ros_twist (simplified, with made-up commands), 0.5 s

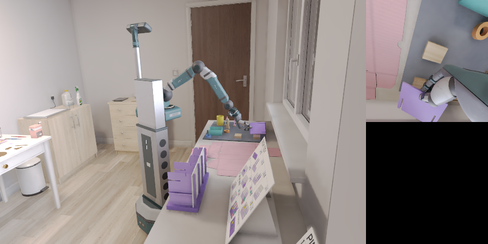R 383 -574 86, 23 -93 -28, 26 34 -91, 0, tips 15 39 124, 21 53 125, 5 52 126. Base. Camera -1152 -1586 669, 63 72 -28, 74 -67 -5

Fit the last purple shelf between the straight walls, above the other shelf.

twist: {linear: {x: -0.003, y: 0.002, z: 0.026}, angular: {x: -0.14, y: -0.10, z: 0.00}}
gripper: {position: 0.000}
thumb: {thumb_x: 0.000, thumb_y: 0.000, thumb_z: 0.000}
index: {index_x: 0.000, index_y: 0.000, index_z: 0.000}
middle: {middle_x: 0.000, middle_y: 0.000, middle_z: 0.000}
cmd_vel: {linear: {x: 0.000, y: 0.000}, angular: {z: 0.000}}
